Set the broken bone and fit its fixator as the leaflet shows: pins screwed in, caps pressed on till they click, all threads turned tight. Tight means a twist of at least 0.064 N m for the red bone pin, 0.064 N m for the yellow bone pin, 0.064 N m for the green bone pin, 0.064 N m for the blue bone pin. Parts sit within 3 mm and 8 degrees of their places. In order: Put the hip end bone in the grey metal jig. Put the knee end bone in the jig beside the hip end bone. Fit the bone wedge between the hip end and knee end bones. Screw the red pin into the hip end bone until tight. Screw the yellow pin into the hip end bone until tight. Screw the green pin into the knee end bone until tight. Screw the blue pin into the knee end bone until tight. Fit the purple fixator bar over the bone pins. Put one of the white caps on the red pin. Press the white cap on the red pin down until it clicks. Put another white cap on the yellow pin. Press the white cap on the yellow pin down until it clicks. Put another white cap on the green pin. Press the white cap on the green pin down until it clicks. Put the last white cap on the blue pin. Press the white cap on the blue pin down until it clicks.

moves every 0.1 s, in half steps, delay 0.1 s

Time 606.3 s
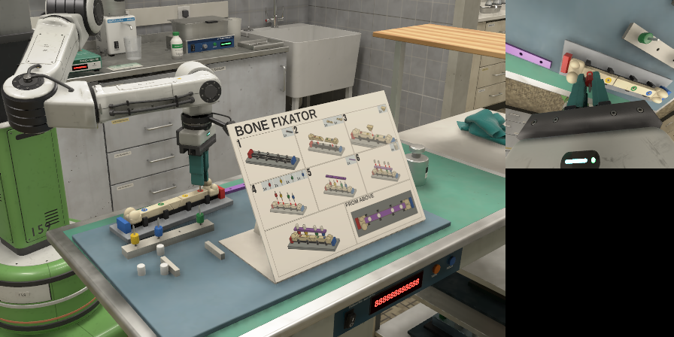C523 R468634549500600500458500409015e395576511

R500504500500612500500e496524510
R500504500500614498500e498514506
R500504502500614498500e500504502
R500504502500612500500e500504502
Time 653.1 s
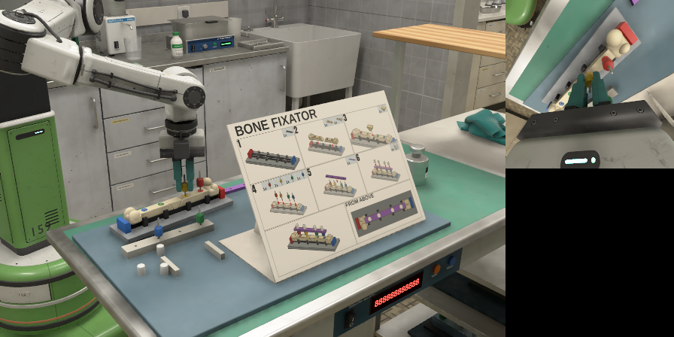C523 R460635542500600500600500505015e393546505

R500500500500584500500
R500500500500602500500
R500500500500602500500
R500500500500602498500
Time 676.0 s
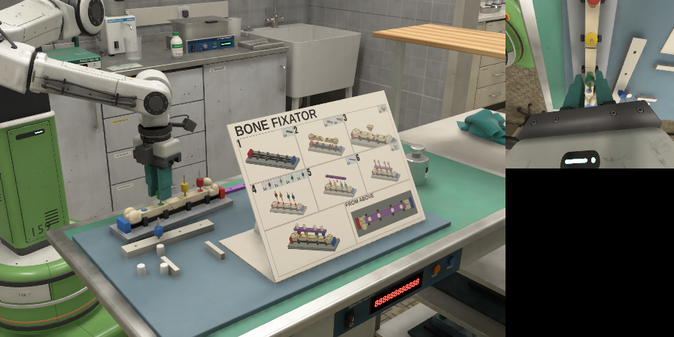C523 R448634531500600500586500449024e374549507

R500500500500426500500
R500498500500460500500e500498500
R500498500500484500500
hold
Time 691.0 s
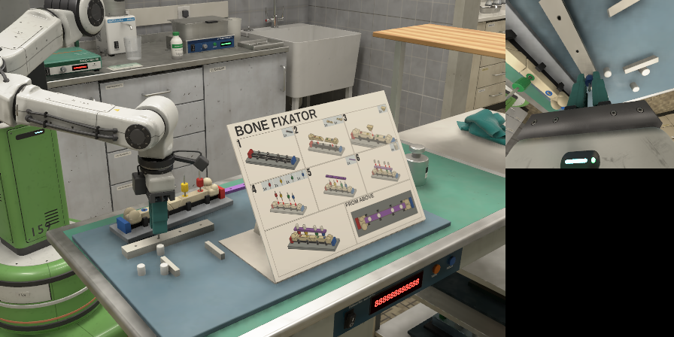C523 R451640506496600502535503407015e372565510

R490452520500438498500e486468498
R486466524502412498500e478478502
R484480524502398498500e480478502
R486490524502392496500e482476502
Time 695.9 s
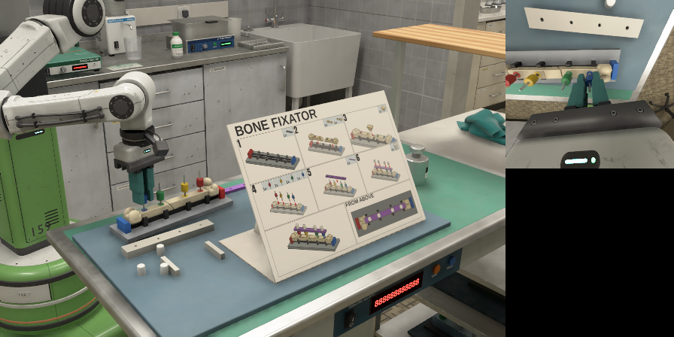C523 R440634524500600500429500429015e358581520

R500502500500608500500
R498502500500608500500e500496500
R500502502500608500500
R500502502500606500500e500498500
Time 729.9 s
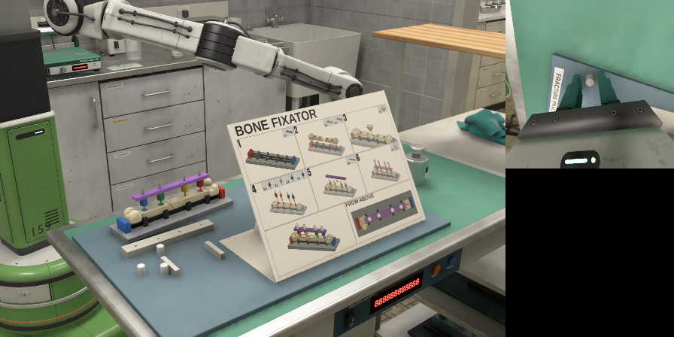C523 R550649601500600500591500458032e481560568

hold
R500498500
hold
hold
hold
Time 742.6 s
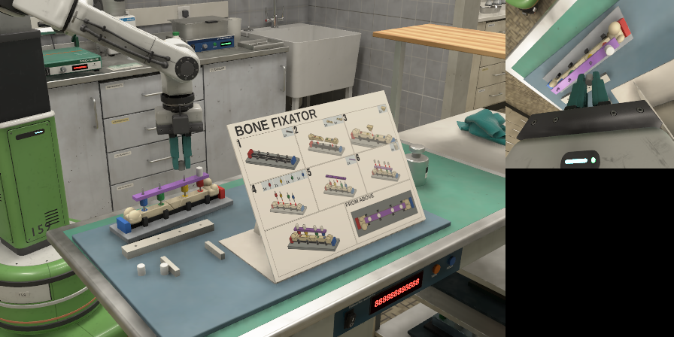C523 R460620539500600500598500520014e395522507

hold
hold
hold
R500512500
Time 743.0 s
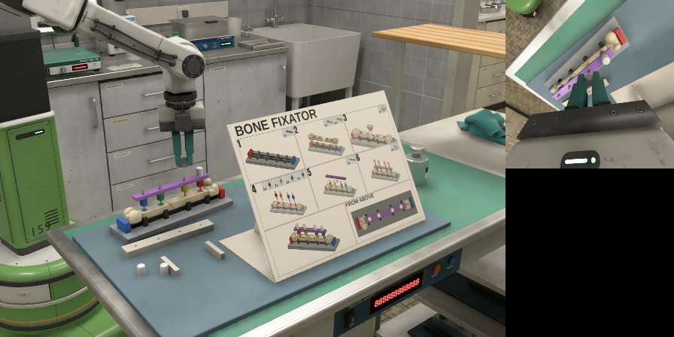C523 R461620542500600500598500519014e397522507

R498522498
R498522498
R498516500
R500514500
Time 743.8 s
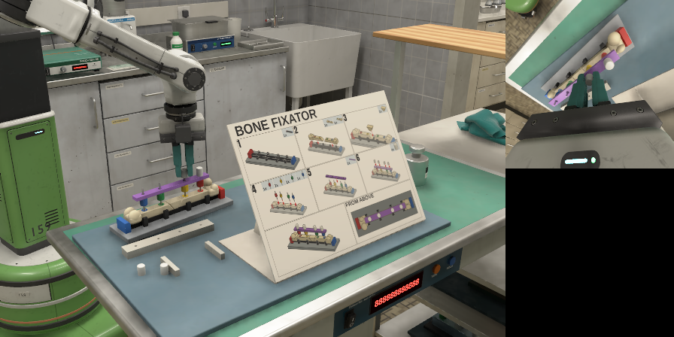C523 R461626542500600500598500519014e398526506

R500508502
R500504502
hold
hold
R500500500500500500512
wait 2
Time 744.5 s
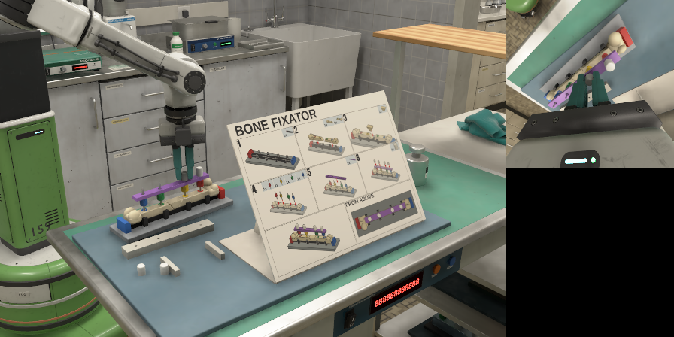C523 R460628542500600500598500519014e399527506

hold
hold
hold
R500492502
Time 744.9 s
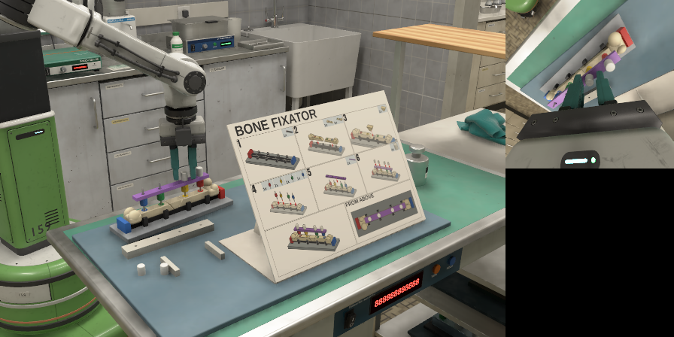C523 R461628542500600500598500519026e399527506

R500478502
R498474502
R498482500
hold
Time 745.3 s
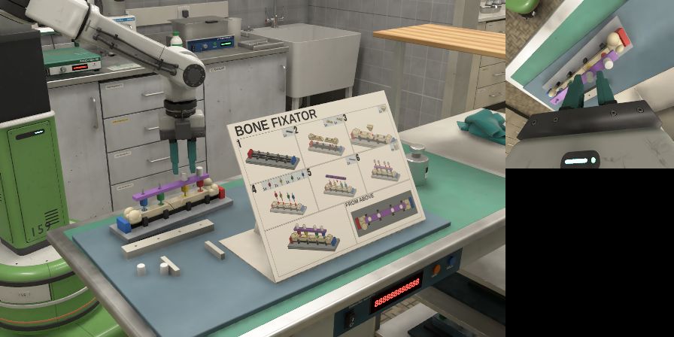C523 R460624542500600500598500519026e398525507

hold
R500500500500500500480
hold
hold
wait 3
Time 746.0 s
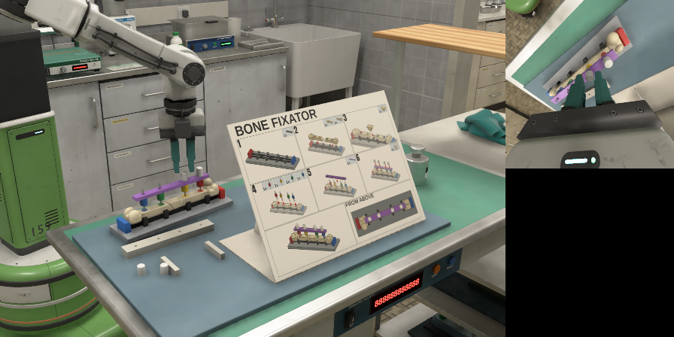C523 R460624542500600500598500519017e398524507

hold
hold
hold
R500504500
R500508500
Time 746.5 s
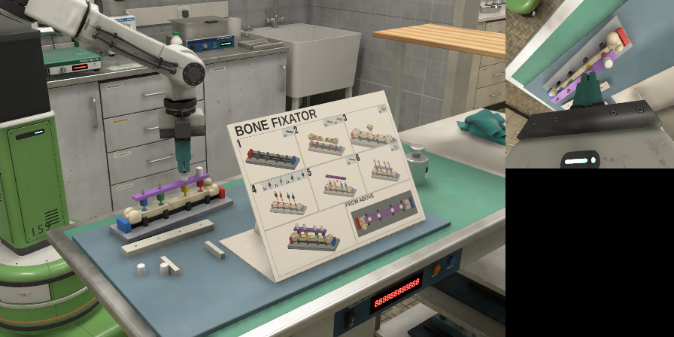C523 R460624542500600500598500519003e398524507

R500512500
R500514500
R500518500
R500522500
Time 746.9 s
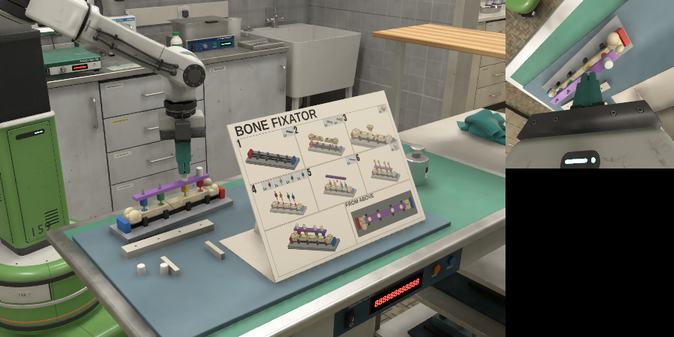C523 R460625542500600500598500519003e398525507

hold
hold
R500502500502500500529
R500486494
R498484466500510500500
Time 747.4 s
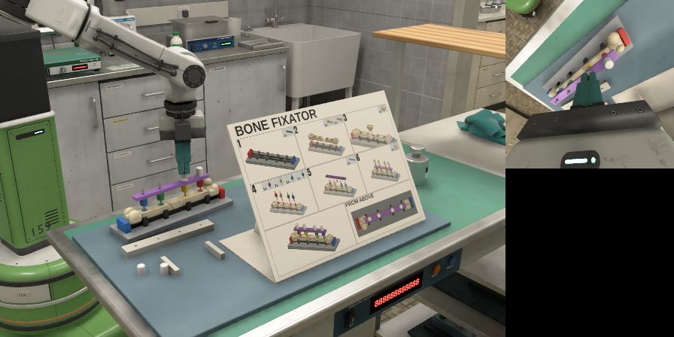C523 R460625542500600500598500519003e398525507

R494492430500522500500
R491514400500540500500
R489528384500558498500
R489536378500570498500
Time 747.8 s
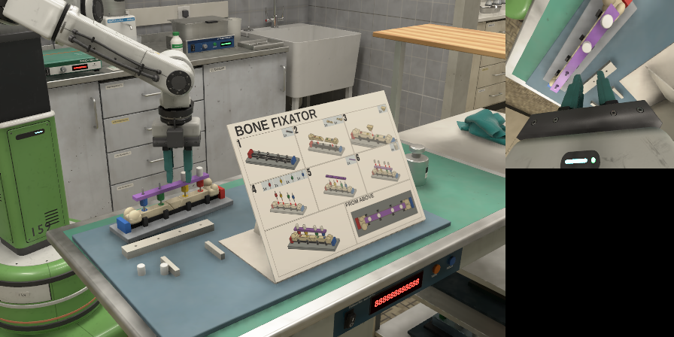C523 R459625526500600500600500497032e391525507

R489538378500578500500
R491538378500578500500
R491536380498576500500
R489534388498566500500
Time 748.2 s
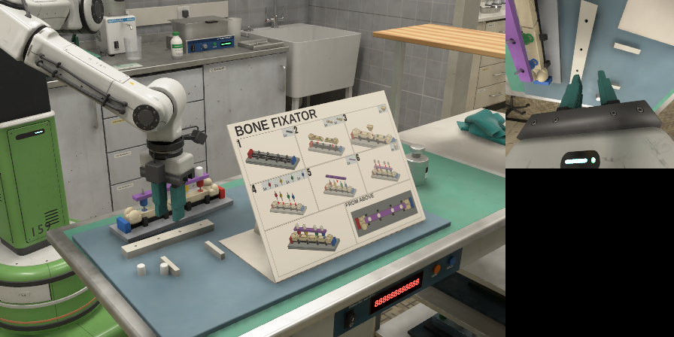C523 R457633499500600501583500444032e385533506

R493530402498552498500
R496524426500534498500
R498516450500518500500
R500506476498508500500
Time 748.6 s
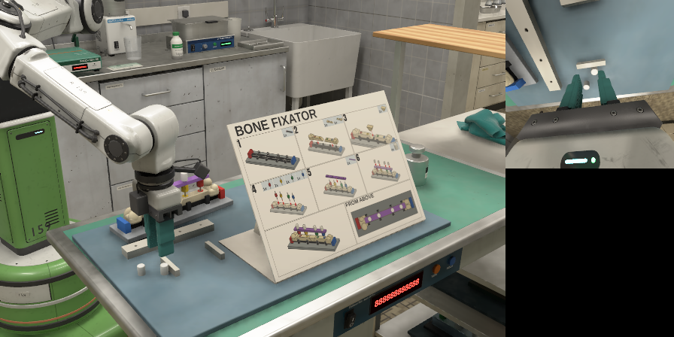C523 R455639481500600501559501420032e386541505

hold
R500500500
R500500500
R500502500
R502518502
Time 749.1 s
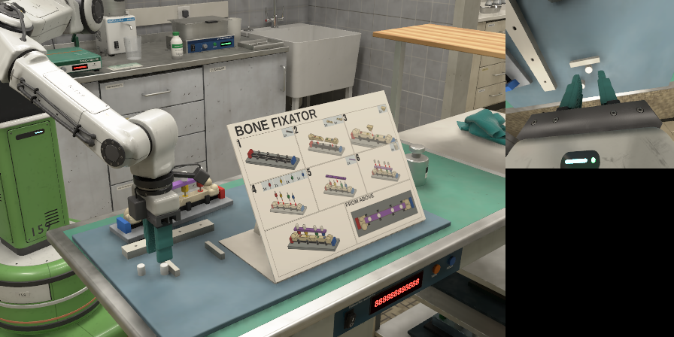C523 R455640478500600500558500418032e387542505

R502536502
R502542502
R500536500
R500522500
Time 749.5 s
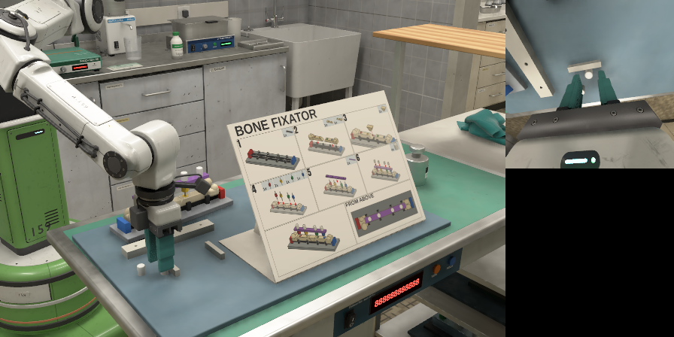C523 R456646479500600500558500418032e388547505

hold
hold
R500498500500500500469
hold
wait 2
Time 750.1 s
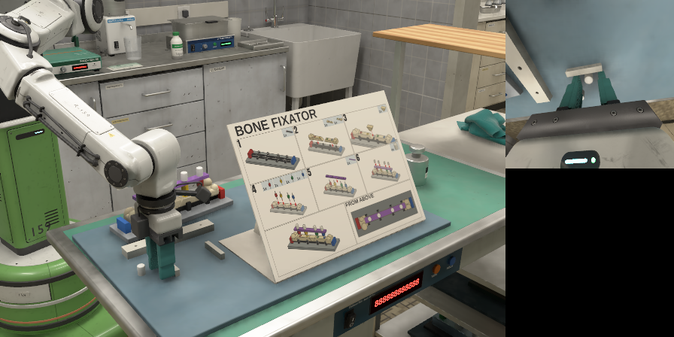C523 R456649479500600500558500418032e389549505

hold
hold
hold
hold
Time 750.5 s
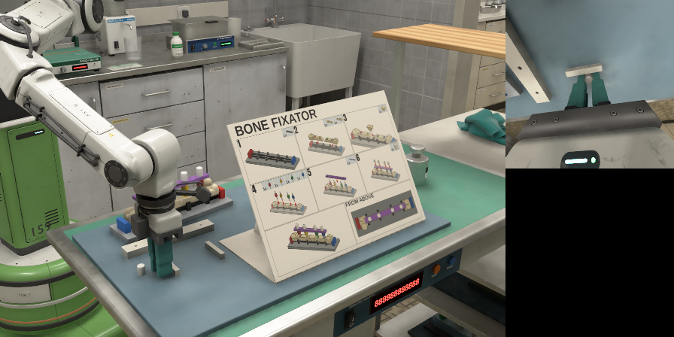C523 R456649479500600500558500418014e389548505

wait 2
R500484500
R500464500500498500500
R498440504500492500500
R498422512500480500500
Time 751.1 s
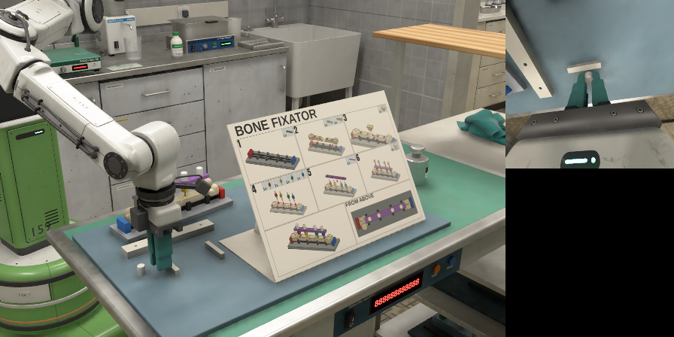C523 R456644479500600500559500419014e388546505

R496404532500460500500
R492398558500442502500
R486420588502430502500
R483452612502424502500e472448512
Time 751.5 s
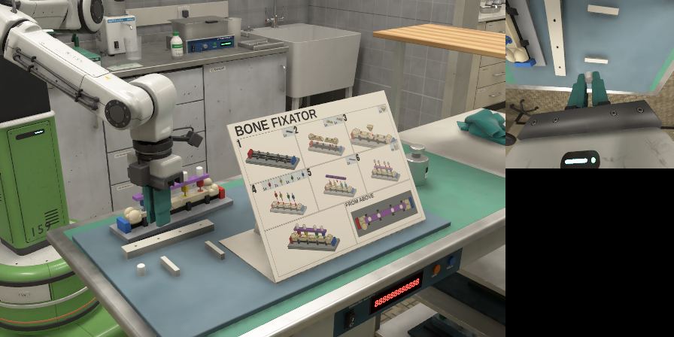C523 R454624488500600499582499443014e383532506

R483480626502420500500e478462510
R483494632502422500500
R483500624502434502500
R485502610500448502500
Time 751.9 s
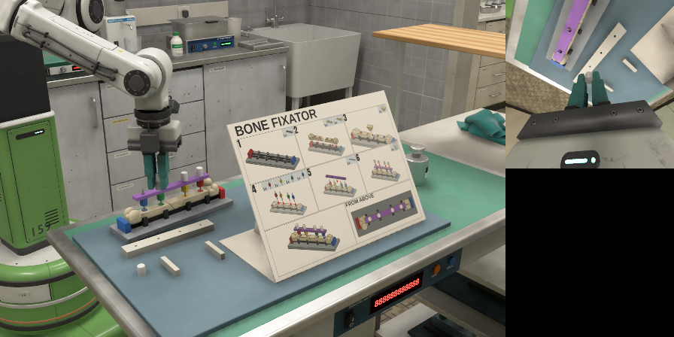C523 R451620514500600500600500495014e378523508

R488502582500464500500
R492500556502480500500
R496500528502492500500
R500500510
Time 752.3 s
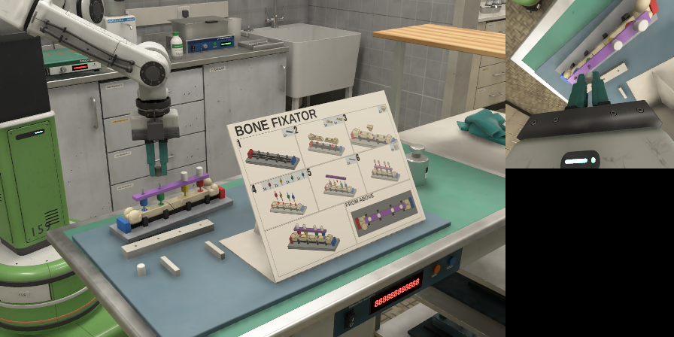C523 R449620529500600500598500518014e379521509

hold
hold
R500512500
R500524498
R500522498
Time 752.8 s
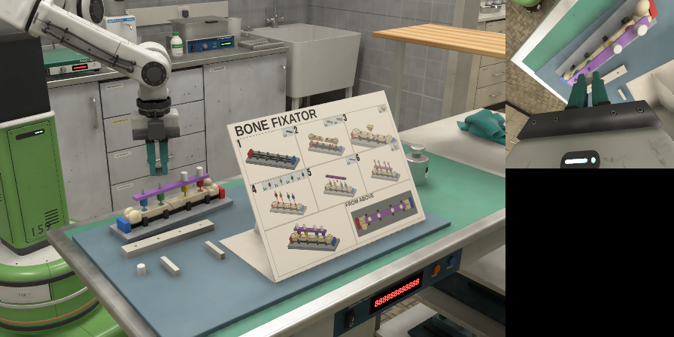C523 R449621530500600500598500519014e380522508

R500516498
R500512500
R500512500
R500510500
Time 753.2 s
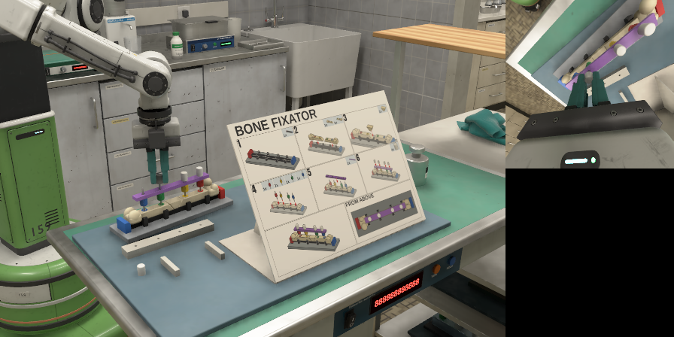C523 R449625530500600500598500519014e381525508

R500510500
R500510500
R500508500
R500504500
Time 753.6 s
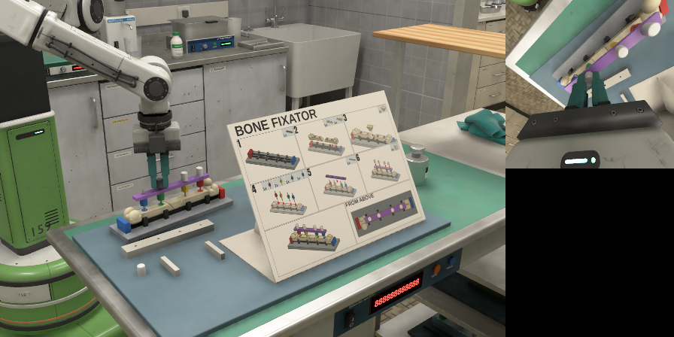C523 R449627530500600500598500519014e381526507

hold
hold
R500500500
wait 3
R500500500500500500512
hold
hold
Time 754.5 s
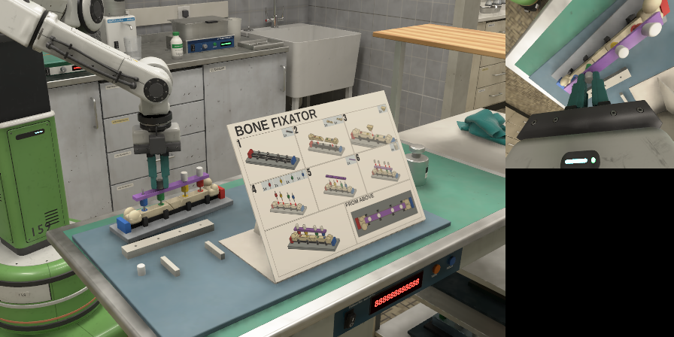C523 R449628530500600500598500519014e381527507

hold
hold
hold
R500494502
R498482508
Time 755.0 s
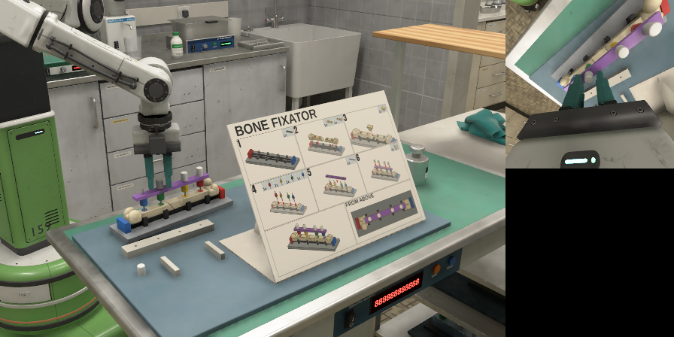C523 R449628530500600500598500519026e381527507

R496474510
R498482508
R500492502
hold
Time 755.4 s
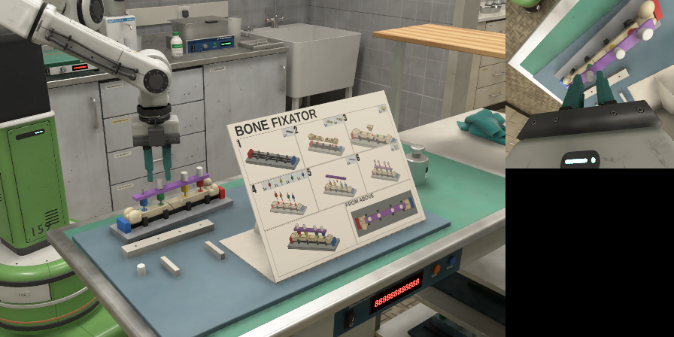C523 R448624531500600500598500519026e381524508

hold
R500500500500500500480
hold
hold
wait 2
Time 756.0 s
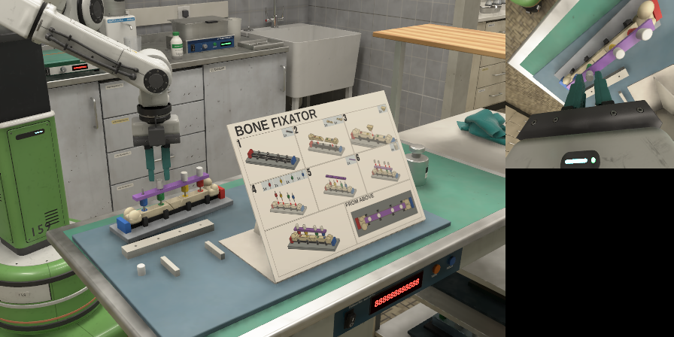C523 R448624531500600500598500519017e381524508

hold
hold
R500502500
R500508500
R500512500
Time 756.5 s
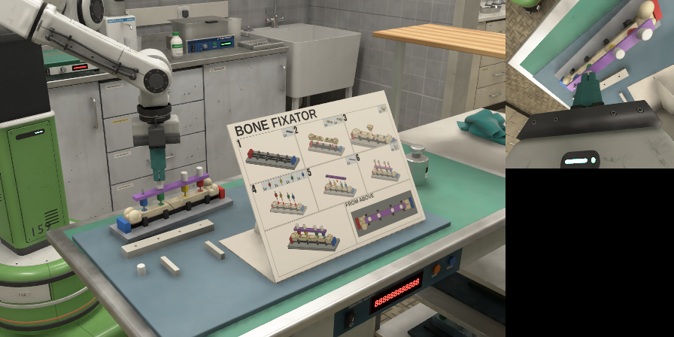C523 R448624531500600500598500519002e381524508

R500514500
R500518500
R498522500
R498524500
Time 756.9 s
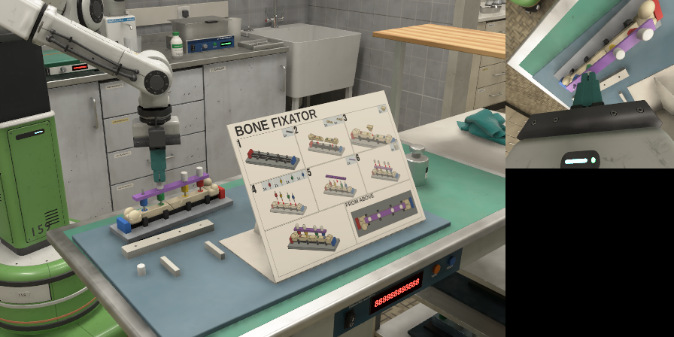C523 R449625531500600500598500519002e381524508

hold
hold
R498502500500500500529
R498482496500498500500
R498458472500496500500
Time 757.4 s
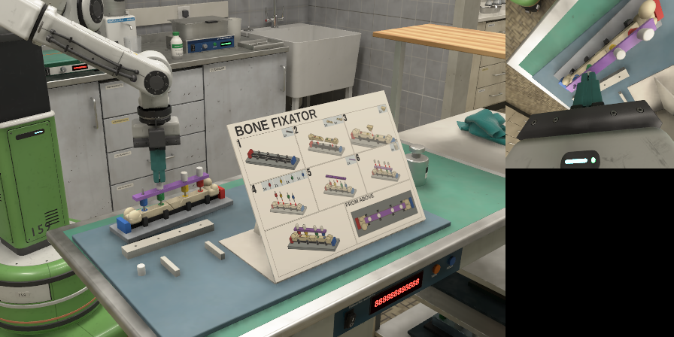C523 R448625531500600500598500519002e381524508

R498442442500492500500
R496456406500484500500
R495478378500478500500
R495492364500474500500
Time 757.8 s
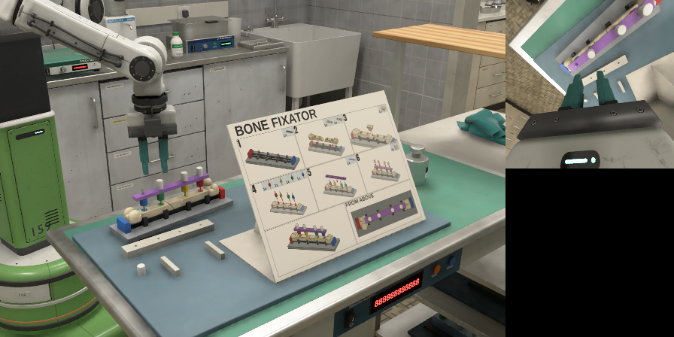C523 R448616519500600500597500525031e375519510

R495504364500472500500
R493532374500470500500
R495564390500470500500
R498590422498474500500
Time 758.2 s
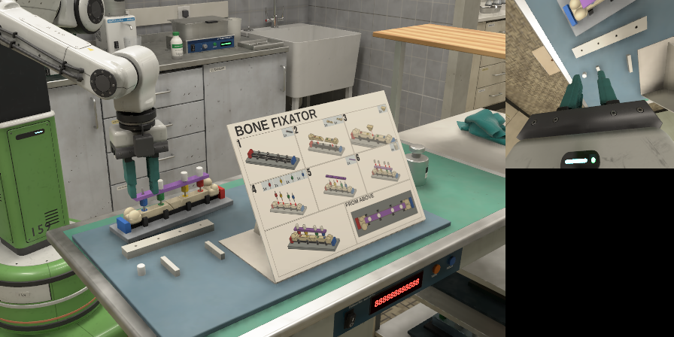C523 R447617491500600501590499544031e372527509

R500600454498480500500
R500584480498486500500
R500560494498492500500
R500530500
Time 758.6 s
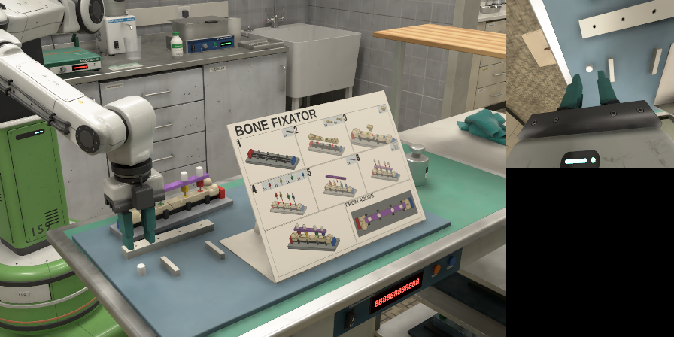C523 R446636479500600501582499557031e376542507

hold
hold
hold
R500520500
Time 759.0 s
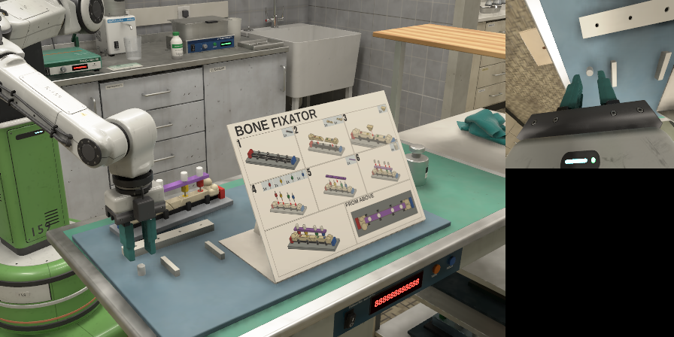C523 R446640479500600500581500558031e377544506

R500538500
R500544502
R500536502
R500522502
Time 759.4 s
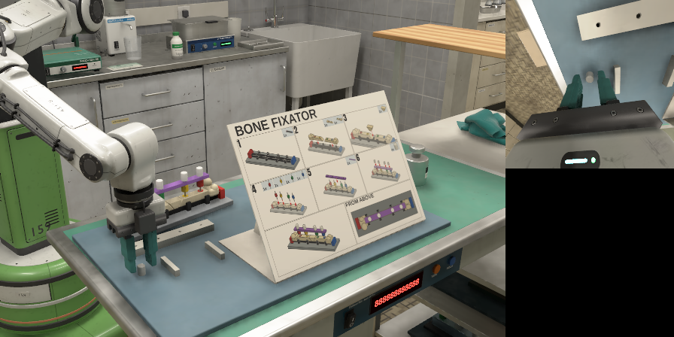C523 R446647479500600500581500558031e378548506

hold
R500500500
R500500500500500500469
hold
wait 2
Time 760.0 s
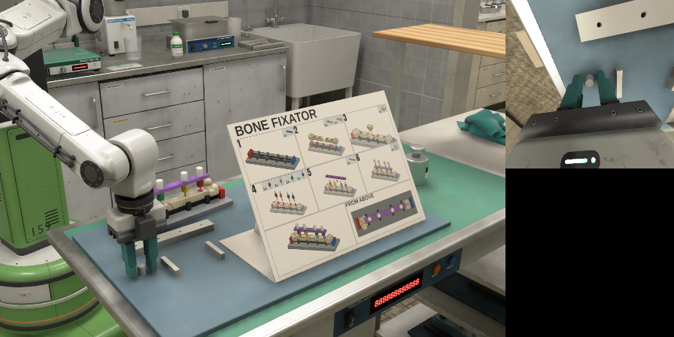C523 R446649479500600500581500558031e379550506

hold
hold
hold
hold
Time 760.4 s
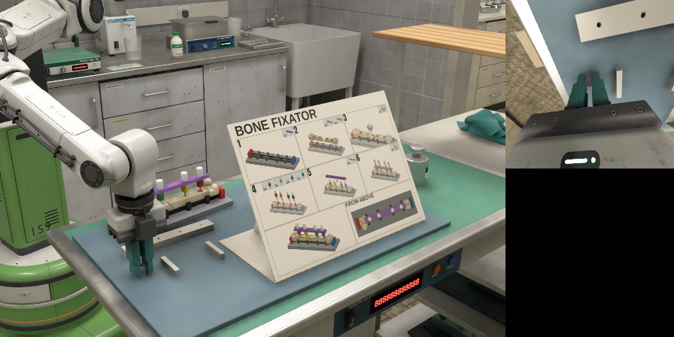C523 R446649479500600500581500558014e379550506

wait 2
R500484500
R500466502
R498444504500496500500
R498426508500490502500
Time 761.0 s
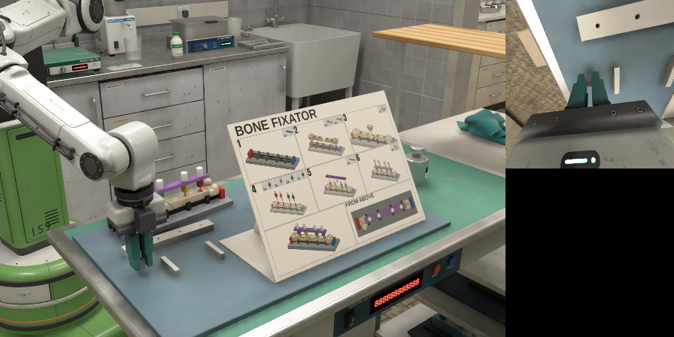C523 R446644480500600500581500558014e378548506

R496408524500478502500
R494402546500468500500
R490418576502462500500
R487446600502458500500
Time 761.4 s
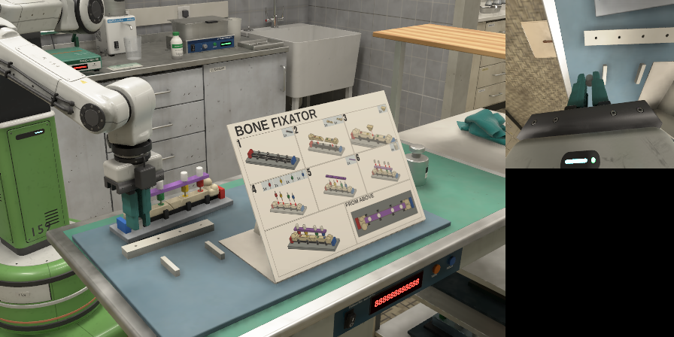C523 R445625486500600499569500572014e373535507

R485474614500456500500
R485490618500458500500
R487500610502464502500
R489502596502472502500
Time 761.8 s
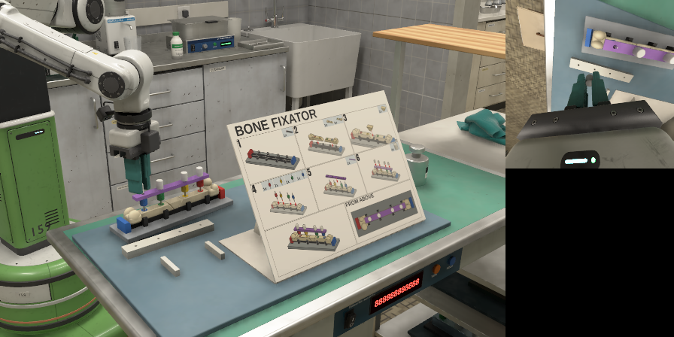C523 R442620510500600499544501590014e367526510

R490502572502482500500
R494500550502490500500
R496500524
R500500508500498500500
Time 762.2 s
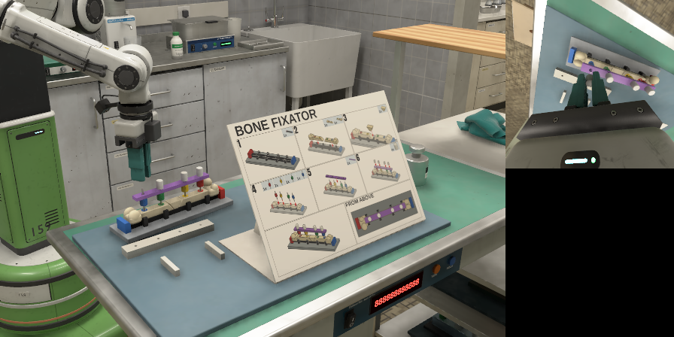C523 R440620524500600500533500595014e368525510

hold
R500498500
R500500500
R500512500
R502522500
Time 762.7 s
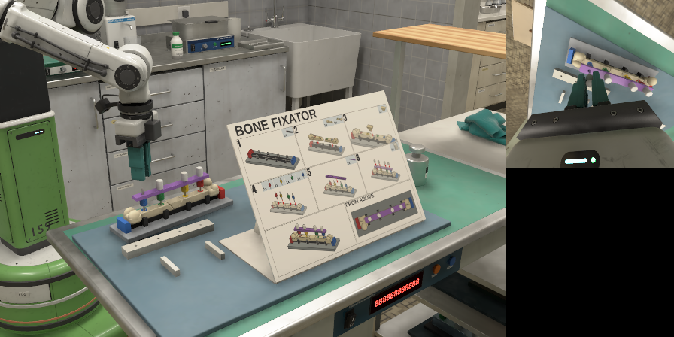C523 R440620524500600500532500595014e368525510

R502522500
R502516500
R500512500
R500510500
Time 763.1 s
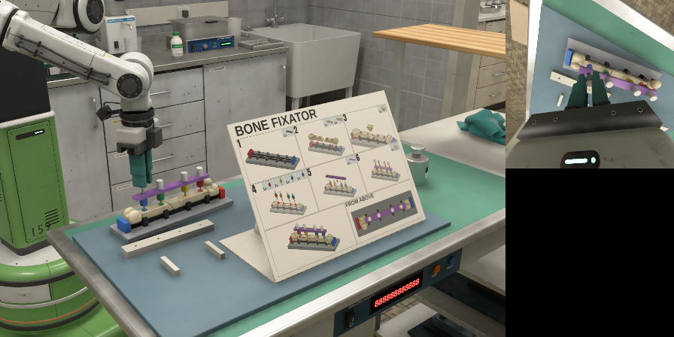C523 R441625525500600500532500595014e369528509

R498514500
R498518498
R498522498
R498522500
